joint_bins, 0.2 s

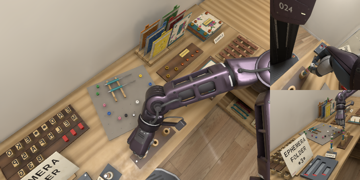R joints 112 29 -119 117 -38 50 121, 310 1 153, -18 -10 -98, -52 86 0, 5, tips 12 27 104, 13 51 105, 5 37 57, -8 35 51, -18 33 46. Torso joints 623. Camera 269 70 737, 39 -18 -90, -37 -93 3

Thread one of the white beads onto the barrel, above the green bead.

125 127 126 128 126 125 127 0 128 128 128 128 128 128 128 128 128 128 128 128 128 128 128 128
